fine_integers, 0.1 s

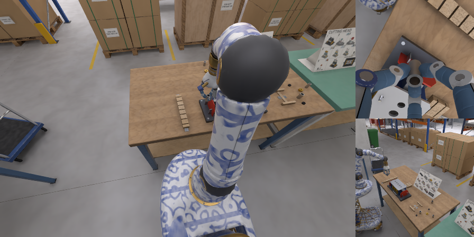R 441 -102 214, 0 0 -100, 100 8 0, 13, tips 0 -15 146, 13 7 146, -12 7 146. Base. Camera 9 138 714, 54 -10 -83, -18 -98 0
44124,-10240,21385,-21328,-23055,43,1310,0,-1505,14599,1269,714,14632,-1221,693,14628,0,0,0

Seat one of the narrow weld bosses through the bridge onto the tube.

44148,-10199,21392,-21329,-23059,53,0,200,-104,13800,-844,-661,13131,482,92,13725,305,-4239,1
